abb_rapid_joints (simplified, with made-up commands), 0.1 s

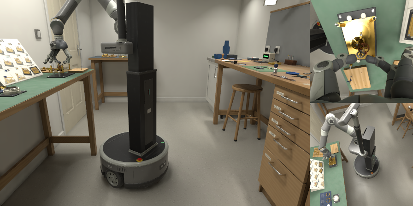R joints -11 34 36 117 -42 44 34, 413 320 968, -1 1 -100, 93 38 0, 23, tips 0 -25 158, 30 121 161, 0 22 160, -30 121 160. Torso joints 843. Base. Camera -1026 1202 1130, 53 -79 -30, -83 -56 0
MoveAbsJ [-11.4,34.3,36.0,116.8,-42.4,44.5,33.8], v10, fine, tool0;
g_MoveTo 23.0;
Set_thumb [0.0,-24.8,157.5];
Set_index [30.3,120.6,160.7];
Set_middle [0.0,21.5,159.8];
Set_ring [-30.3,120.8,160.2];
Set_torso [843.1];
Set_base [0.0,0.0,0.0];

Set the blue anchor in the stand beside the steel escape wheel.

MoveAbsJ [-10.0,31.5,36.2,117.8,-39.8,45.4,36.1], v150, fine, tool0;
g_MoveTo 22.5;
Set_thumb [0.0,-24.5,157.6];
Set_index [30.3,124.2,157.3];
Set_middle [0.0,21.1,159.8];
Set_ring [-30.3,123.9,157.2];
Set_base [0.2,0.0,0.0];
